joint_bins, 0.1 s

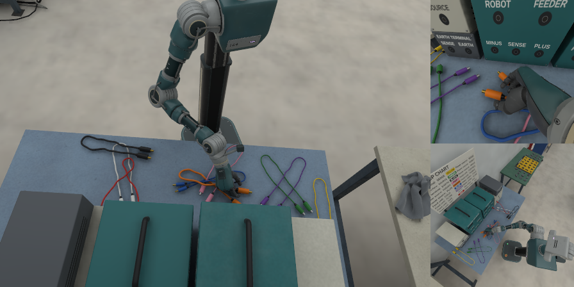R joints 5 26 -23 102 11 -47 71, 553 -113 27, 27 53 -80, 89 -45 0, 20, tips 15 22 125, 15 71 125, 7 43 74, -10 40 66, -21 39 60. Torso joints 786. Base. Camera 869 -408 1108, -44 22 -87, 31 95 8

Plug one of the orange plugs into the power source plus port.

128 127 128 126 127 129 128 55 128 128 128 128 128 128 128 128 128 128 128 128 128 128 128 128 128 128 128
